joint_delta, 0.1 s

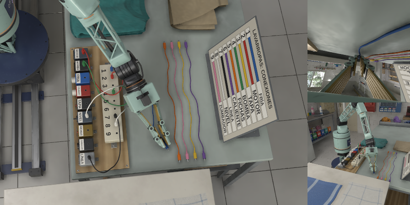R joints 40 56 94 -142 40 -19, 798 -815 31, 37 -83 -42, 91 40 1, 11. Torso joints 13. Base. Camera 644 -1233 1686, 7 33 -94, 99 -11 4

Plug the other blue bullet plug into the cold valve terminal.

R486462512603480448489 B500500500
